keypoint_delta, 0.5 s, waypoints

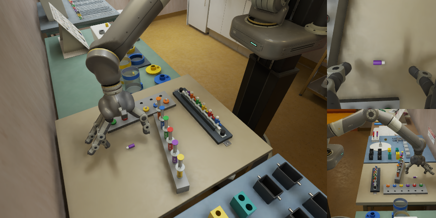R -154 534 408, 9 96 -25, -91 -2 -41, 122, tips 0 -76 176, 30 121 161, 0 69 178, -30 124 157. Base. Camera 599, -3 70 71, 100 4 0

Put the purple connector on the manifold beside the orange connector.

R503496495455506513539498504t500514499i500504496m500477500r500500500 B500500500
